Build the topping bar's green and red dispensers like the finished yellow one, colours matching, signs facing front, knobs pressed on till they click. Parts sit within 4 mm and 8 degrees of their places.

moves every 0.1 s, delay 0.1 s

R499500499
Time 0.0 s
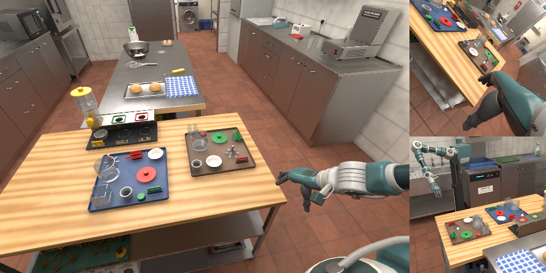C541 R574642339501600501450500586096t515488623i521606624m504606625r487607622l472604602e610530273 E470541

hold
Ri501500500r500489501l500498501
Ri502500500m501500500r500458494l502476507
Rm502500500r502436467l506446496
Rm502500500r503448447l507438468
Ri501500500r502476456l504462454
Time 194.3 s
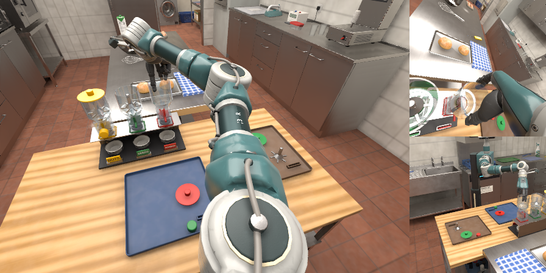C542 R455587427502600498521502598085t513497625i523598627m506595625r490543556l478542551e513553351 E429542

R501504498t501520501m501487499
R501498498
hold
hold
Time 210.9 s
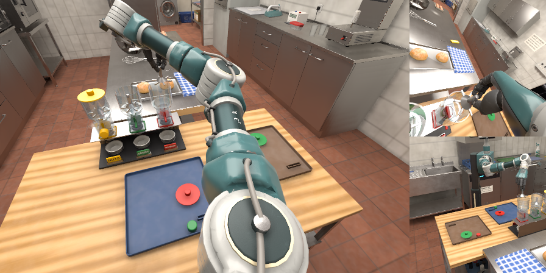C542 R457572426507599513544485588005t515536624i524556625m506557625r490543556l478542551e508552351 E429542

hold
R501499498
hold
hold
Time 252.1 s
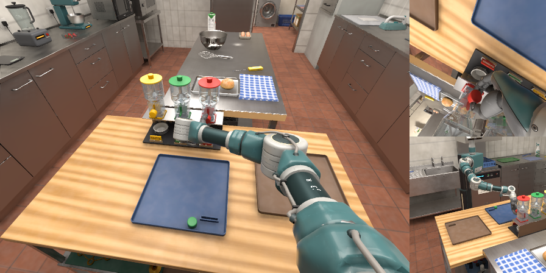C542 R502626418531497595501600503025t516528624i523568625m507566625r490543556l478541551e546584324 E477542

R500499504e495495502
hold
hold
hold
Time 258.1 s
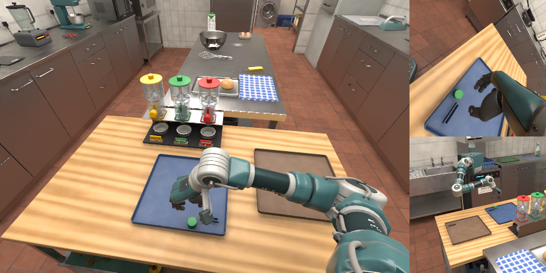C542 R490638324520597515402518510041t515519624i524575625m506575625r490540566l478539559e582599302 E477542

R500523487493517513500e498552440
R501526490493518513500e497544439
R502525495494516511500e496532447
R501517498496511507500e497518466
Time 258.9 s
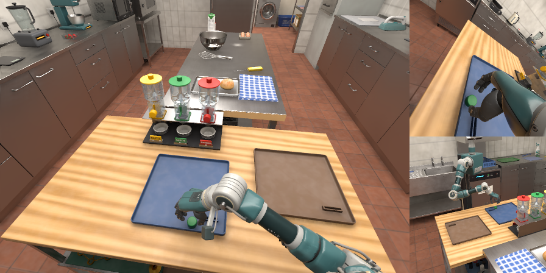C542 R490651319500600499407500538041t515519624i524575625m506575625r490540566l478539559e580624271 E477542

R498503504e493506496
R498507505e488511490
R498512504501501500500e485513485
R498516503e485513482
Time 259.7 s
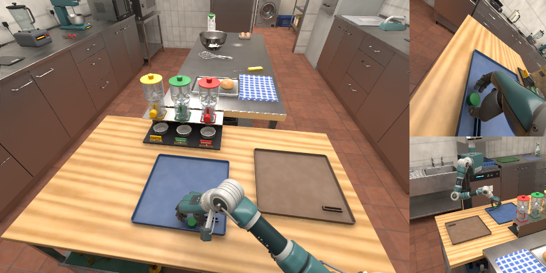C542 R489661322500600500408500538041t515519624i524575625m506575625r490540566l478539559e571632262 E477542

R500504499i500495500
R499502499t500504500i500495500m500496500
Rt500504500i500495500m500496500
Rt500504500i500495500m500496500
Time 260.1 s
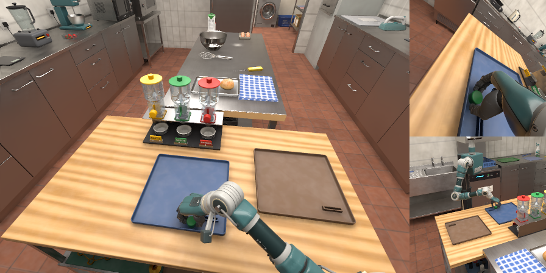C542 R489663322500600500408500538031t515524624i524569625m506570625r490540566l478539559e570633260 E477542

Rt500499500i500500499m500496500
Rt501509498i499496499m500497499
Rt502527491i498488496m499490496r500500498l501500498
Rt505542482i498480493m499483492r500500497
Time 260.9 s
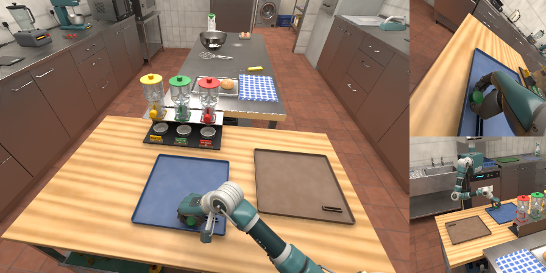C542 R489662322500600500408500538025t515528624i524567625m505568625r491540562l479540556e570633260 E477542

R498472503504490497500r500500497l500500498
R497467508508481496500
R496466519511474494500m501479490r500500497l500501498
R494469528512472492500
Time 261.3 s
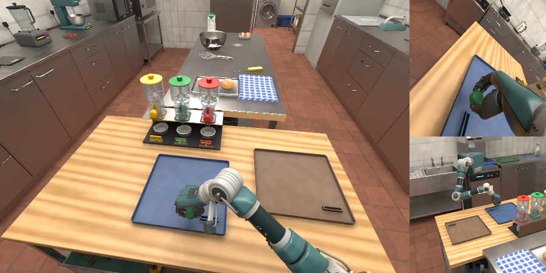C542 R488651325503600508402501521024t515528624i524566625m504568625r491540559l479540554e570630269 E477542

R493474536513472490500
R492479539513472490500r499501499l500501498
R491481542514472489500
R491483545516474488500
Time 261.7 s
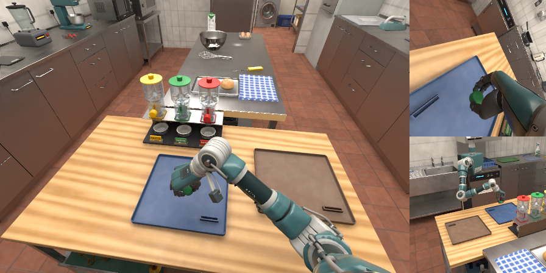C542 R486640341510595529403515482024t515528624i524566625m505568625r490540557l478541552e566622290 E477542

R491484547517475487500t504541480r500502499
R490486548518476486500
R489486549520479485500
R487487549521481485500
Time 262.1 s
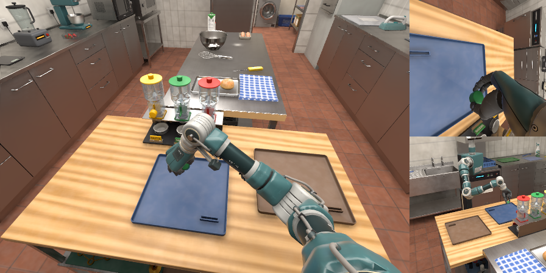C542 R482634363513583555420541456024t515528624i524566625m505568625r490542556l478542551e558611306 E477542

R482490548522483485500
R477493546523485484500
R474494545524488484500
R477494545525490485500
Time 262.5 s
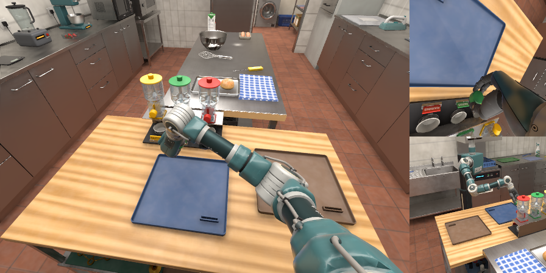C542 R475629385513558580444571458024t515528624i524566625m505568625r490542556l478542551e547602315 E477542

R486497545525492486500e480486510
R495500543525494487500e489480512
R501502539523496489500e494479511
R503502534520497491500e492481510
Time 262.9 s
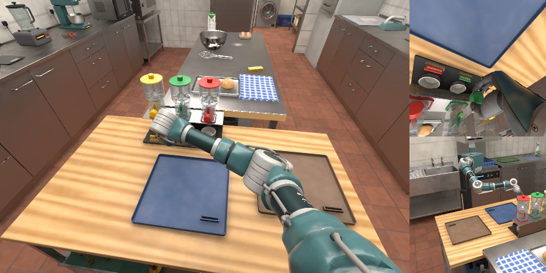C542 R470627404514524596464592482024t515528624i524566625m505568625r490542556l478542551e538595320 E477542

R502503528516498492500e490486506
R501502521513499494500e489490504
R501502510508499497500e494495502
R500501502
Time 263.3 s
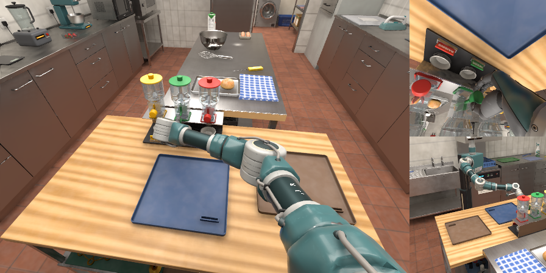C542 R472626416513501599475597502024t515528624i524566625m505568625r490542556l478542551e535588323 E477542

hold
hold
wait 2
R499500498
R499501498i496477491m501478490r500501499
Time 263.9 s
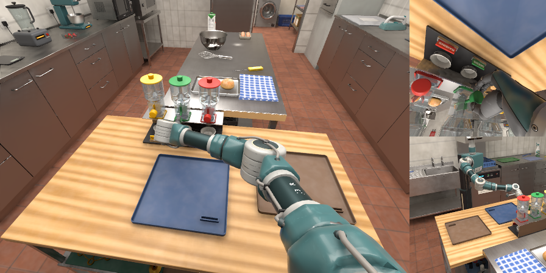C542 R472627417513500599475597503024t515528624i524566625m505568625r490542556l478542551e535588323 E477542

R499500498
hold
R499499498
hold
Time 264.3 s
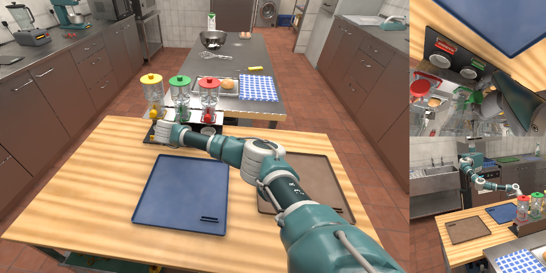C542 R472627416512501599475597503025t514527624i523566625m507568625r490543556l478542551e534588323 E477542

R500499500
R502498503501500500500
R503497505502500500500e498495502
R503498505503501500500e497494502
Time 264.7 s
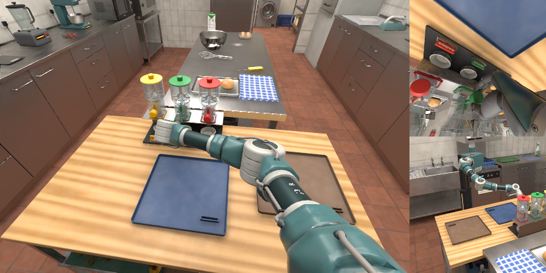C542 R472627417512500599475597503025t513527624i522566625m507568625r490543556l478542551e534588323 E477542

R502498505e496494502
R500499505501500500500e494495502
R501499504e496494502
R501499504e495494502
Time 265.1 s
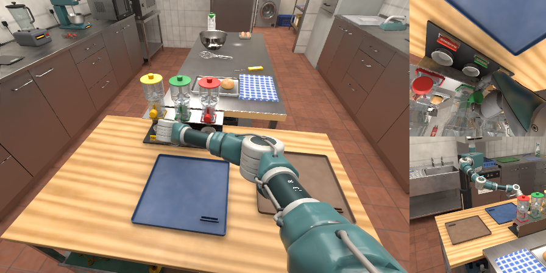C542 R473627420513497599475597506025t513527624i522566625m507568625r490543556l478542551e533586324 E477542

R501499504t507542480m498479490e495494502
R500499504e493494502
R500499503e494496501
hold
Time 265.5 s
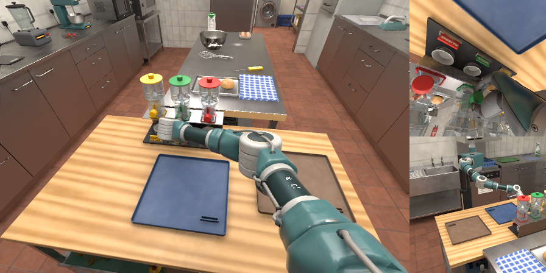C542 R473627422513497599475597506025t514527624i522566625m506568625r490543556l478542551e532583325 E477542

hold
hold
hold
R500499498
hold
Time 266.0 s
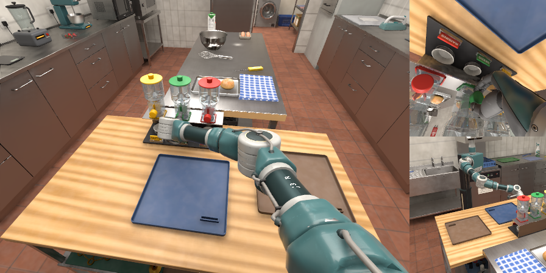C542 R473627423513497599475597506025t514527624i522566625m505568625r490543556l478542551e532582325 E477542

R500498498
hold
hold
hold
R500499499
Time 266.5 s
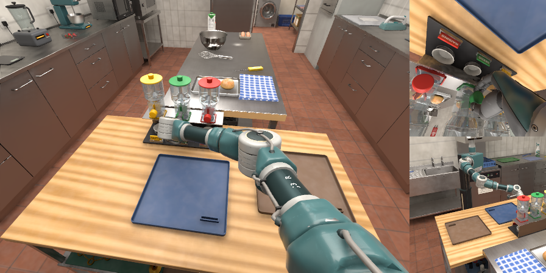C542 R473626423513497599475597506025t514527624i522566625m505568625r490543556l478542551e532582325 E477542

R501500501
R500500502e494495501
R500500502e494493502
R500499501e495493502
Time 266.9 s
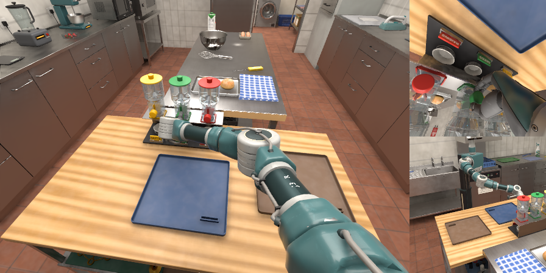C542 R473627424513497599475597506025t514527624i522566625m505568625r490543556l478542551e531582326 E477542

R500499501e495495501
R500499501e494496501
R500499502e494496501
Re496497500
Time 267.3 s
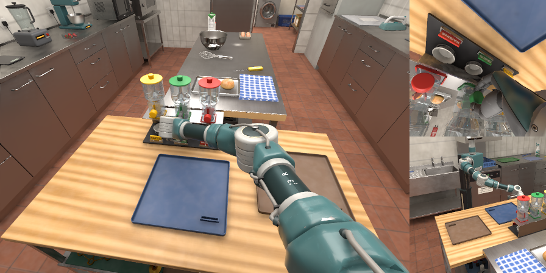C542 R474627425513497599475597506025t514527624i522566625m505568625r490543556l478542551e530579326 E477542

R501499502
R501499502
R500499498
hold
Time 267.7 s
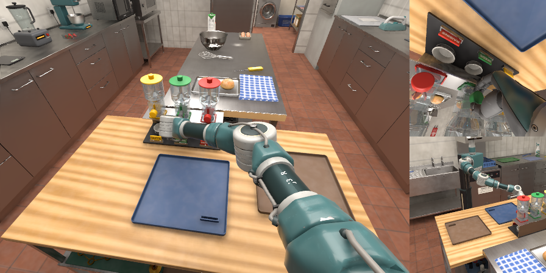C542 R474627426513498599474597506025t514527624i522566625m505567624r490543556l478542551e529578327 E477542

hold
hold
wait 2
R500499497
R500499494
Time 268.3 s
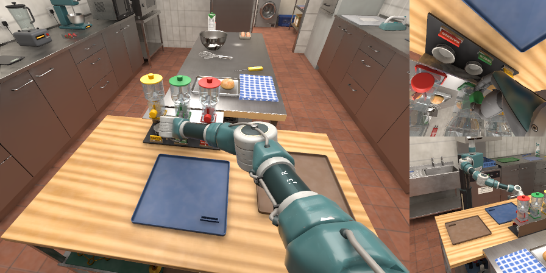C542 R474627425513498599475597506025t514527624i522566625m505567624r490543556l478542551e530578327 E477542

R499499494
R498499494
hold
hold
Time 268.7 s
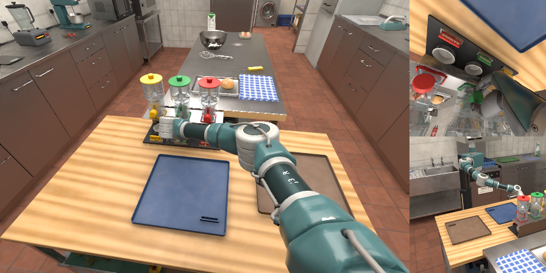C542 R474627424513497599475597506025t514527624i522566625m505567624r490543556l478542551e531578326 E477542

hold
R500499498t503523493i499488497m500489496
R500499499t500501500i500499500m500499500
Rt500499500i500501500m500501500
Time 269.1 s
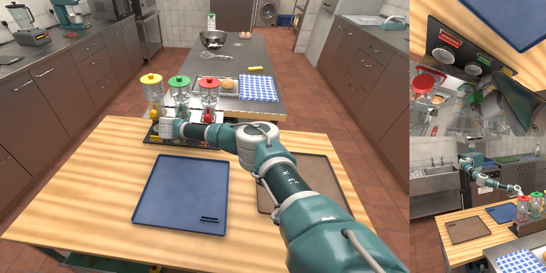C542 R473627423513497599475597506025t514527624i522566625m505568625r490543556l478542551e531578326 E477542

Rt500499500i500502500m500502500
R500498498t500500499i499502500m500502500
R500498497t500499500i499502500m500502500
R499498491t501491500i500509500m500509500r500498504l500499503
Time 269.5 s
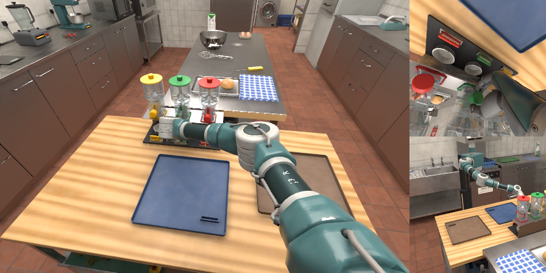C542 R474627424513497599475597506031t514524624i522569625m505570625r490543556l478542551e531578327 E477542

R498499484t501495500i501506500m501505500r500499504
R497497477499500500500t501492500i502509500m501509500r500497504l501497504
R497494472498501500500t500494500m501506500r500499505l501499504
R496487470498501500500t500495500m500504500r500499505l500500503
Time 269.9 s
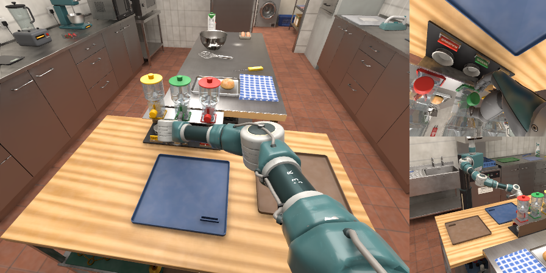C542 R473626418513498599475597505044t515518624i523577626m506577625r490541560l478540554e534578327 E477542

R496483471498501500500t500498500m501500500l500500503
R496482474m500499500
R496483476501500500500r500500502l501499502
R497487479503500499500l500500502
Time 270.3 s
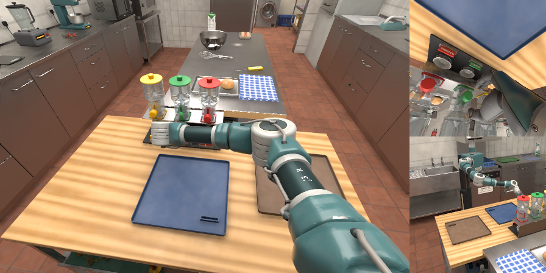C542 R471621407514501599474597503052t515513624i524580625m507581625r490540564l479539558e539575328 E477542

R498490483503499499500e504495501
R498495489
R499497496501500500500
hold
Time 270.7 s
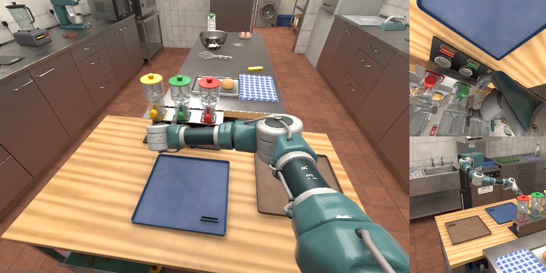C542 R470616400512498599475597505052t515513624i524580625m506581625r490540566l478539560e542573328 E477542

hold
hold
hold
hold
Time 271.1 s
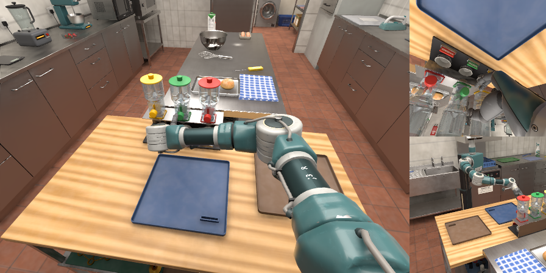C542 R471616400513497599475597506052t515513624i524580625m506581625r490540566l478539560e542574328 E477542

hold
hold
hold
hold
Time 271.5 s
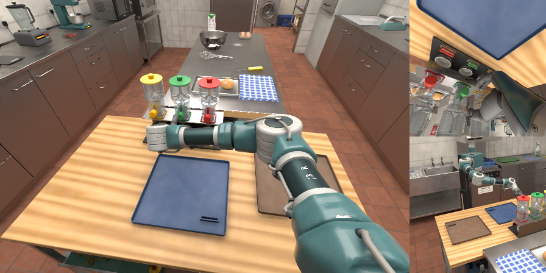C542 R471616400513497599475597506052t515513624i524580625m506581625r490540566l478539560e542574328 E477542

hold
hold
hold
hold
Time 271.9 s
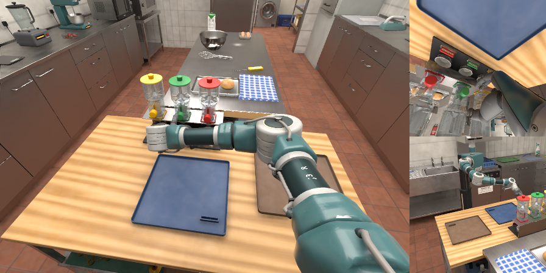C542 R471616400513497599475597506052t515513624i524580625m506581625r490540566l478539560e542574328 E477542

done
